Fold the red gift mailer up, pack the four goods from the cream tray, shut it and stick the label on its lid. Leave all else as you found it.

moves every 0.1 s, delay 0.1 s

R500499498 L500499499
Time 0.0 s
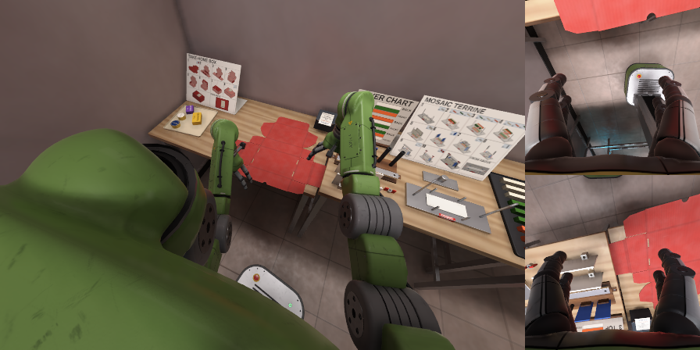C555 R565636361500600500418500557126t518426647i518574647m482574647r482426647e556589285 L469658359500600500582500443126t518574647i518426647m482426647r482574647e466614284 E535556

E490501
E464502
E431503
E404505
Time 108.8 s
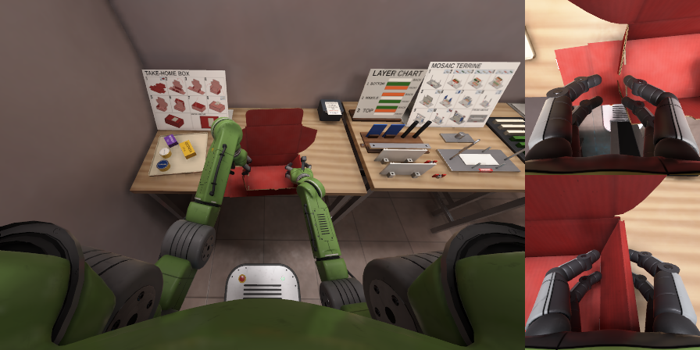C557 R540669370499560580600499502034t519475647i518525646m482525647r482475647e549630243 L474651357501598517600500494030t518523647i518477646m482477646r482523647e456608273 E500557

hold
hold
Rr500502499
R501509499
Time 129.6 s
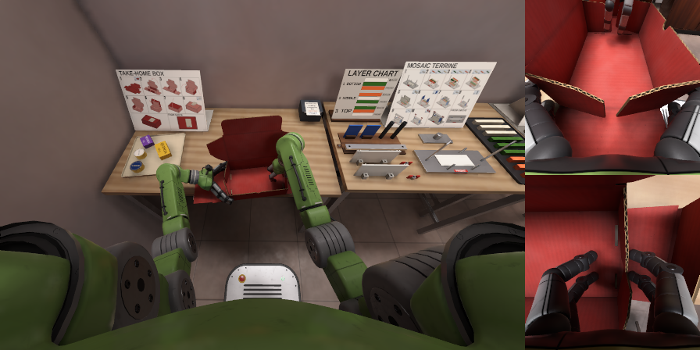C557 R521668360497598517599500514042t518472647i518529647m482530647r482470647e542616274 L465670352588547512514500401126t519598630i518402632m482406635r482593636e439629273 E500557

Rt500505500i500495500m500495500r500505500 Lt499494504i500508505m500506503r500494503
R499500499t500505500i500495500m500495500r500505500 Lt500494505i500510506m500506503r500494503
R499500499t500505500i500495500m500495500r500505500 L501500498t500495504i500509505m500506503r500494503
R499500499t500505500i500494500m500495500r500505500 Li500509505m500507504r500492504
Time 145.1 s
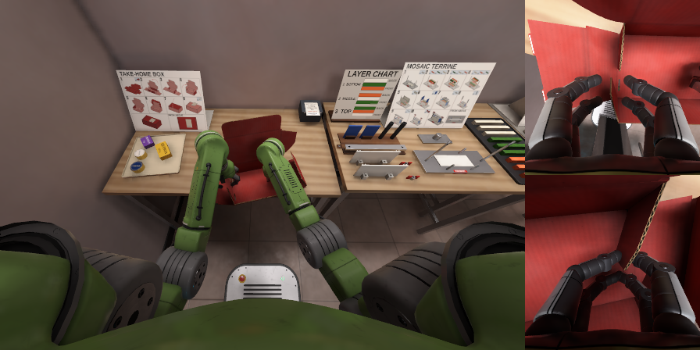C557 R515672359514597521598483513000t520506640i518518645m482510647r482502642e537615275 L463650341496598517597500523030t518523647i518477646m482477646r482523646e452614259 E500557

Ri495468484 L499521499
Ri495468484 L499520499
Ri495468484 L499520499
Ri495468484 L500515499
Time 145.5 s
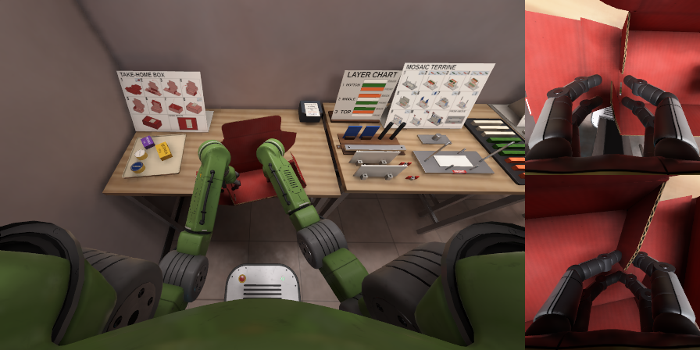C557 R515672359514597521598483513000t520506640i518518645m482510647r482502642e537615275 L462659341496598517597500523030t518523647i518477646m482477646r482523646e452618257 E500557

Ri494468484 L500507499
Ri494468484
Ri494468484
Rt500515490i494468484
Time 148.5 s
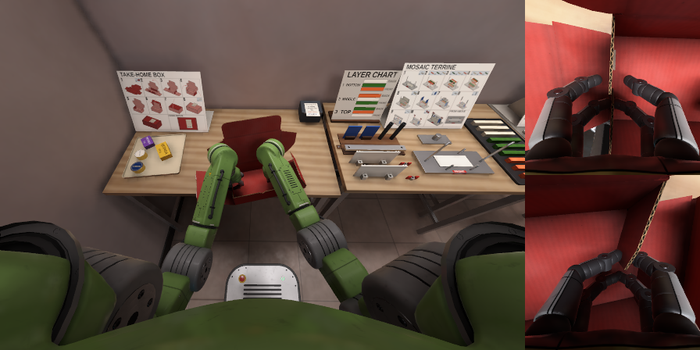C557 R515672359514597522598483513000t521507640i518519645m482510647r482502642e537615275 L466668347496598517597500523030t518523647i518477646m482493641r482507640e453621262 E500557

Ri492468484
Ri491468484
Ri491468484 Lt500485499i500510500
Ri491468485 Lt500479494i500514496
Ri491468485 Lt500479492i500514495
Ri491468485 Lt500480491i500514495
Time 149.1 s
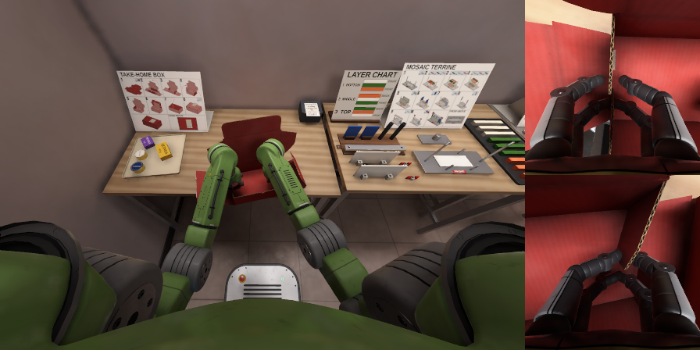C557 R515672359514597521598483513000t521507640i518519645m482510647r482502642e537615275 L466668347496598517597500523011t518511645i518484646m482493641r482507640e453621262 E500557

Ri491468484 Lt500482491i500513494
Ri491468484 Lt500484492i500513493
Ri491468484 L499500499t500486492i500515492
Ri491468484
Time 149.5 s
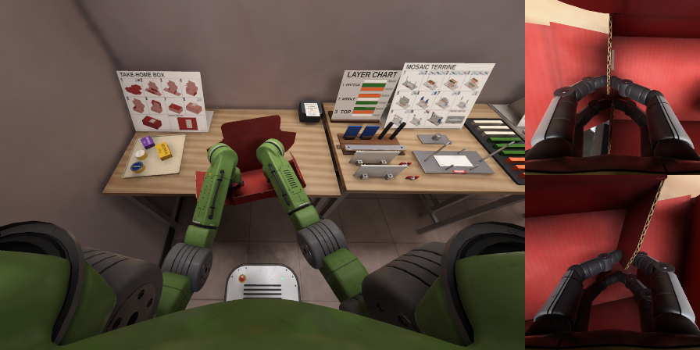C557 R515672359514597522598483513000t521507640i518519646m482510647r482502642e536615275 L466668347496598517597500523000t518501642i518488644m482493641r482507640e453621262 E500557

Ri491468484
Ri491468484
Ri491468484
Ri491468484
Ri491468484
Rt500508495i497483494m500479490r500514492 L501501500
Rt501500500i500499500m500499500r500501500 L505502501
Rt500499500i500501500m500501500r500499500 L508504501
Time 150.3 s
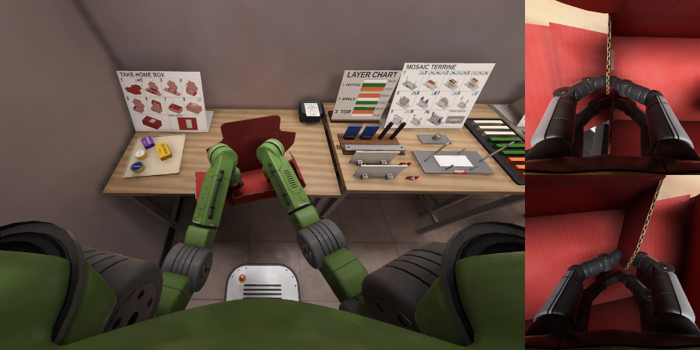C557 R515672359514597522598483513000t521507640i518519646m482510647r482502642e536615275 L466668347496598517597500523000t518501642i518487644m482493641r482507640e453621262 E500557

Rt500498500i500501500m500501499r500498500 L509505502
Rt499498500i500501499m500500498r500497500 L510506502
Rt499497500i500501499m500501499r500497500 L510507501
R501490499500498502500t499484504i500508500m500506499r500486502 L509507500
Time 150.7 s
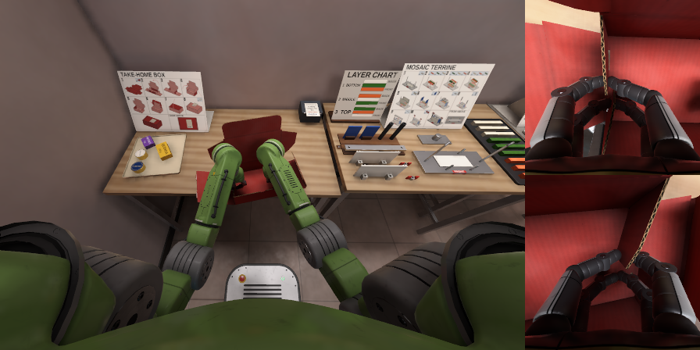C557 R515672359514597521598483513001t521505640i518522646m482514648r482500642e537615276 L469669349495598518597501523000t519498640i518485643m482493641r482507640e454621264 E500557

R503474498499495505500t498476505i500516500m500511499r500479503 Lt500491494
R505461498499494508500t498472505i500521500m500516499r500474503 Li500512496
R507457498498495511500t499479503i500515501m500513500r500480503
R511455500498497515500i500508500
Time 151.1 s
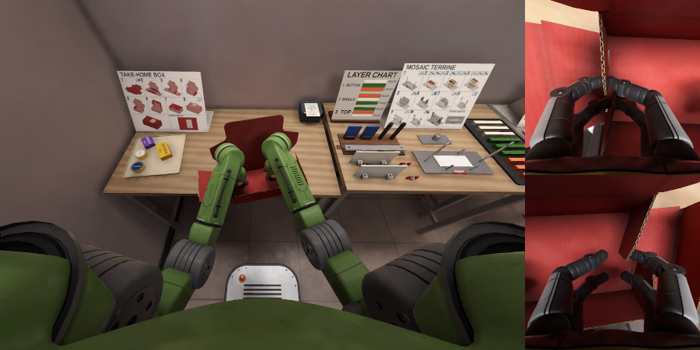C557 R516663359506598521598490519037t519482645i518535646m482522646r482482645e539613274 L470669349495598518597501523000t519498640i518484643m482493641r482507640e455621265 E500557

R518455503498498519500t500494501i500501500r500494501e515487505 Le500501499
R528463508496500524500i500497500e521490511
R539478516494500530500i500496500e527490520
R543496520493500532500i500495500r500499500e532493526
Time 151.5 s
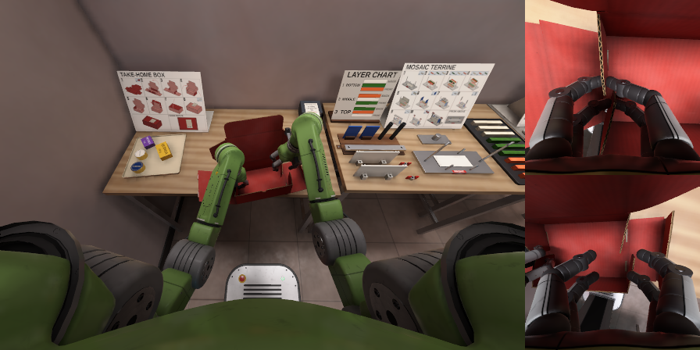C557 R523645360478596518596518522056t519470646i518542646m482530647r482470647e545607276 L471669349495598518597500523000t519497639i518483643m482493640r482507640e455621265 E500557

R539511520494501530500i500495500
R531523517496501524500i500495500
R523531514497501518500i500495500
R513527508498501512500i500495500
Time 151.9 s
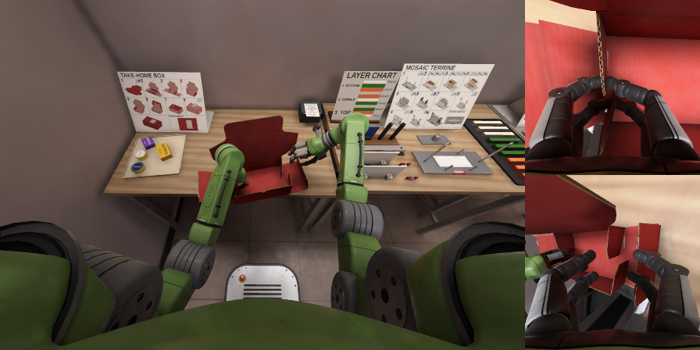C557 R537649368439579510579559518051t519469647i518536646m482531647r482469647e558606287 L470670349495598518597501523000t519496639i518483643m482493640r482507640e454621264 E500557

R504514503i500496500
R500503500
hold
hold
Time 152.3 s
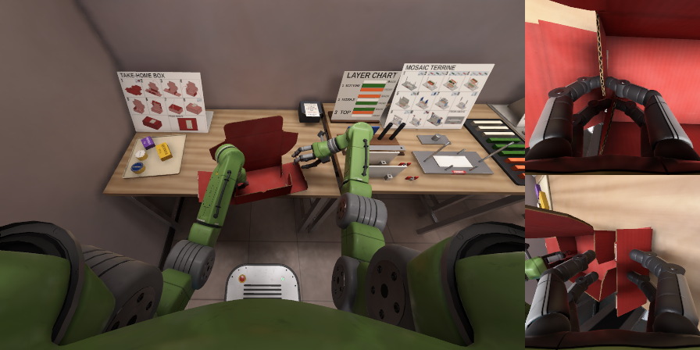C557 R541655370431572509572567516046t519469647i518532646m482530647r482469647e562608291 L470670349495598518597501523000t519496639i518482643m482493641r482507640e454621264 E500557

hold
hold
R500501500
hold
hold
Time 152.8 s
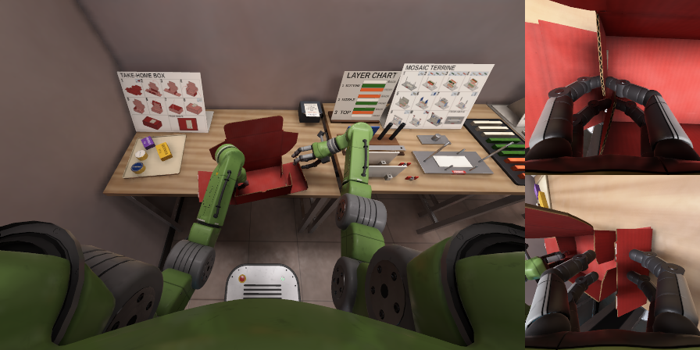C557 R541656371431572509572567516046t519469647i518531647m482531647r482469647e562608291 L470670349495598518597501523000t519496639i518482643m482493641r482507640e454621264 E500557

hold
R501502497499498500500t500494500i500505500m500506500r500494500 L502506498
R502503495497497500500t500489500i500510500m500511500r500489500 L503507499
R502503494496497500500t500484500i500516500m500516500r500484500 L504507499
R502503494496496500500t500482500i500518500m500518500r500482500 L505507499
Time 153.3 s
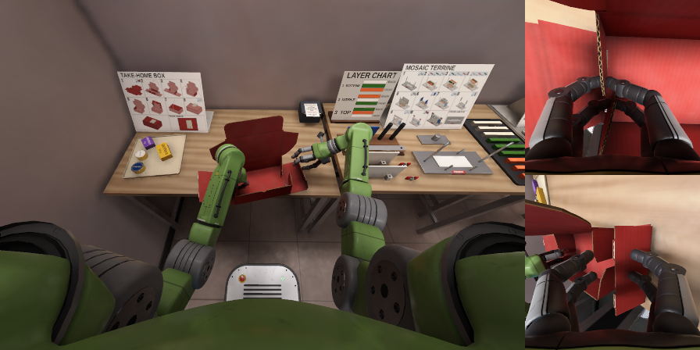C557 R542657369431572505572567516059t519462647i518537647m482537647r482463647e563607293 L471670349495598518597501523000t519496639i518482643m482493640r482507640e455621265 E500557

R503504494496496500500t500482500i500519500m500519500r500481500 L505508499
R503503494496497500500t499486500i500515500m500515500r500485500
R503503494496497500500 L503508498
R503503494496496499500
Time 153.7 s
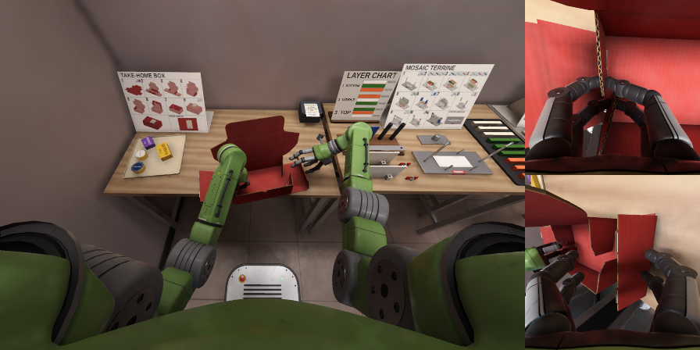C557 R542658367431572498571568516097t519443647i518556647m482556647r482444647e563606295 L472670349495598518597501523000t519495638i518481643m482493640r482507640e455621265 E500557

R502504494496496499500t500499500
R502503494496496500500
R502503494496497500500
R503503495496497500500e502501506 Le500501499
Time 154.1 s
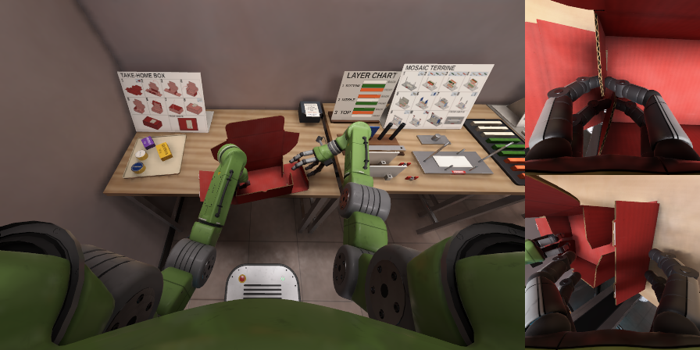C557 R544660364432572490570569516104t518440647i518560647m482560647r482440647e564604297 L472670349495598518597501523000t519495638i518481643m482493640r482507640e455621265 E500557

R501505496e501505505
R500505499499499500500
R499506499
R499505500
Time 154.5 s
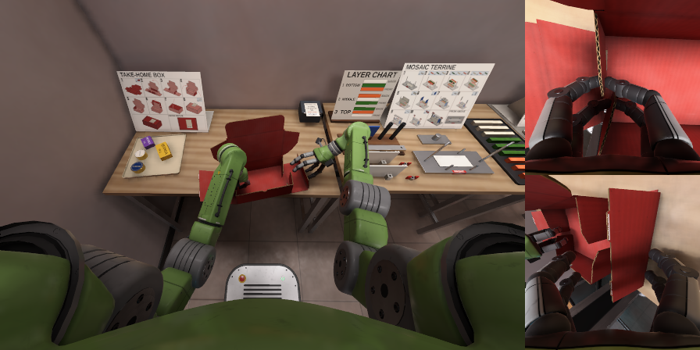C557 R544661362432572485570570516104t518440647i518560647m482560647r482440647e565604299 L472670349495598518597501523000t519495638i518481643m482493640r482507640e455620265 E500557

R499505500
R499505500
R499505499
R499505499
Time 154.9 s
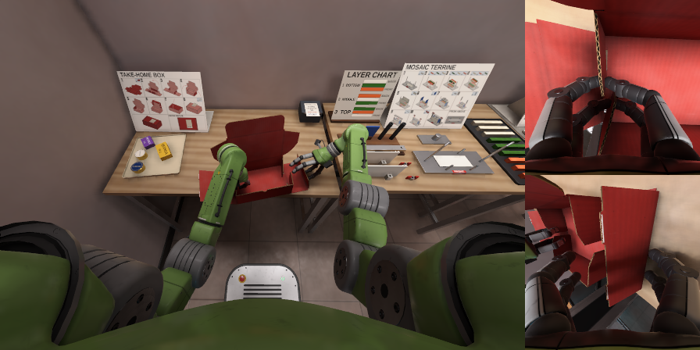C557 R544664362432572485570570516104t518440647i518560647m482560647r482440647e565605299 L472670349495598518597501523000t519495638i518481643m482493640r482507640e455620265 E500557

hold
R500501500
hold
hold
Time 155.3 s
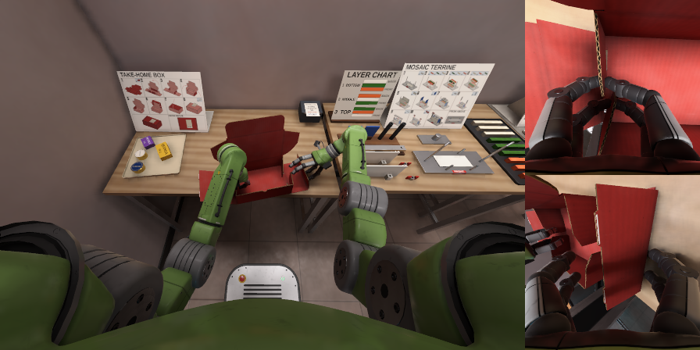C557 R543665362432572485570570516104t518440647i518560647m482560647r482440647e564606299 L472670349495598518597501523000t519495638i518481643m482493640r482507640e455620265 E500557

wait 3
R501499500
hold
hold
R500500499
hold
R499500499500500499500 L502507498
R499501499500500498500 L502505498
